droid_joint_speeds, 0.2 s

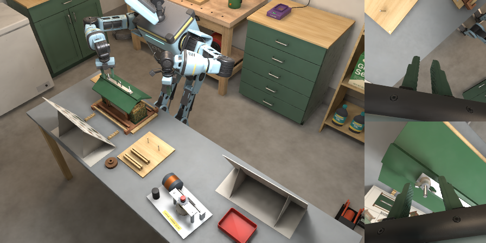R joints 122 28 -90 100 -82 92 -159, 485 -97 239, 1 0 -100, -78 63 0, 44. L joints 145 72 -101 116 -73 103 -12, 403 368 316, 0 0 -100, -84 -54 0, 20. Torso joints 432. Base. Camera 1304 1346 1440, -50 -49 -72, -68 73 -3

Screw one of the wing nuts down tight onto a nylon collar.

[-0.01, 0.01, 0.01, 0.00, 0.01, 0.00, -0.06, 0.60, 0.00, 0.00, 0.00, 0.00, 0.00, 0.00, 0.00, 0.82, 0.000, 0.000, 0.000, 0.00]
